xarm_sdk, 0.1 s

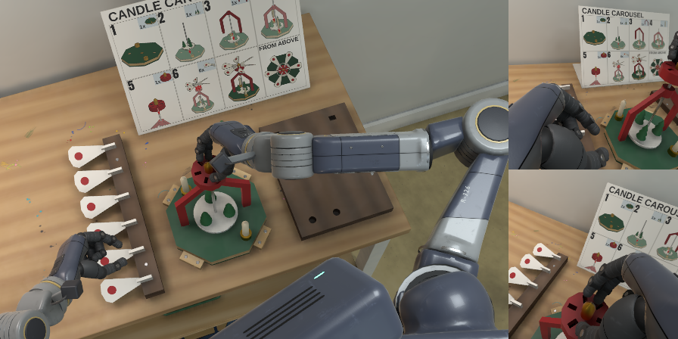R 494 -2 234, 0 42 -91, 100 8 4, 29, tips 15 25 124, 24 69 125, 6 69 125, -10 41 66, -21 39 59. L 407 202 181, 6 -71 -70, -100 1 -9, 8, tips 15 -31 124, 16 -63 125, 6 -44 75, -10 -40 66, -21 -39 60. Base. Camera -37 88 1307, 42 -14 -90, -32 -95 -1
right.set_servo_cartesian([494.5, -1.9, 233.6, 177.5, -24.8, 95.5])
right.set_gripper_position(260)
right.move_thumb(15.1, 24.6, 124.3)
right.move_index(24.1, 69.0, 125.5)
right.move_middle(6.1, 69.0, 124.9)
right.move_ring(-9.6, 40.8, 65.6)
right.move_little(-20.9, 38.5, 59.1)
left.set_servo_cartesian([407.0, 202.4, 180.9, -172.9, -45.0, -95.4])
left.set_gripper_position(68)
left.move_thumb(14.7, -30.7, 124.5)
left.move_index(15.5, -63.0, 125.3)
left.move_middle(6.2, -43.8, 74.5)
left.move_ring(-9.8, -40.3, 66.0)
left.move_little(-21.5, -39.1, 59.5)
base.move(0.0, 0.0, 0.0)

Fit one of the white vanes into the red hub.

right.set_servo_cartesian([493.2, -5.5, 253.1, 177.4, -25.3, 95.6])
right.set_gripper_position(263)
right.move_thumb(15.3, 24.7, 124.3)
right.move_index(24.0, 68.7, 125.4)
right.move_middle(6.1, 69.1, 124.9)
right.move_ring(-9.7, 40.1, 65.8)
right.move_little(-20.8, 38.4, 58.2)
left.set_servo_cartesian([406.3, 198.7, 163.8, -174.5, -43.2, -94.3])
left.set_gripper_position(70)
left.move_thumb(14.7, -30.6, 124.5)
left.move_index(14.5, -63.2, 125.9)
left.move_middle(6.1, -43.7, 74.7)
left.move_ring(-9.7, -40.3, 65.8)
left.move_little(-21.3, -39.1, 60.1)
base.move(0.1, 0.0, 0.0)
